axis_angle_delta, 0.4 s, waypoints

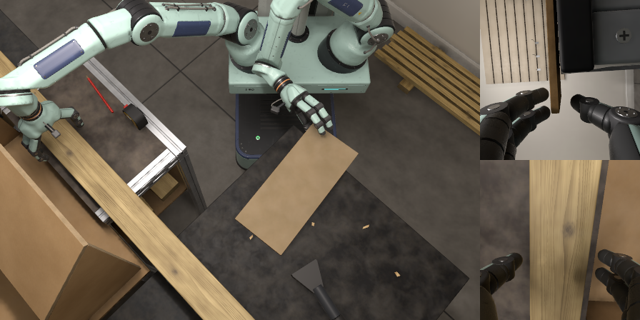R 472 -744 992, 0 0 -100, 71 -71 0, 114, tips 0 -69 177, 15 67 178, -15 67 178. L 427 40 941, 81 59 0, 0 0 -100, 31, tips 0 27 177, 15 -26 178, -15 -26 178. Camera 961 -200 2164, -34 -1 -94, 0 100 -1

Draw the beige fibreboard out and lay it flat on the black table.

right position: -1.2 2.1 6.2; rotation: 0.19 0.96 0.18 0.1; gripper: 11.4; thumb: 0.0 0.0 0.0; index: 0.0 0.0 0.0; middle: 0.0 -0.1 0.0
left position: -4.5 3.6 3.7; rotation: -0.52 -0.78 0.36 0.7; gripper: 3.2; thumb: 0.0 0.0 0.0; index: 0.0 -0.1 0.0; middle: 0.0 -0.1 0.0
